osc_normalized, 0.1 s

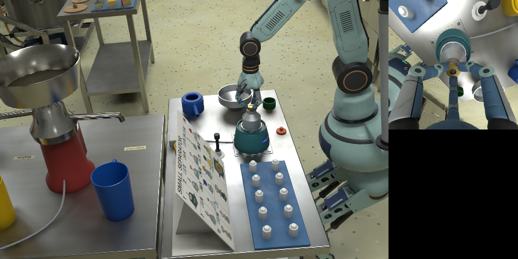R 316 -33 185, 0 0 -100, 48 -88 0, 22, tips 0 -19 145, 16 9 145, -16 10 145. Base. Camera 488 1333 1063, 3 -82 -58, -100 2 -9

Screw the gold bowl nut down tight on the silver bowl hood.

[0.000, 0.000, 0.000, 0.000, 0.000, -0.337, 0.91, 0.000, 0.000, 0.000, 0.000, 0.000, 0.000, 0.000, 0.000, 0.000, 0.000, 0.000, 0.000]
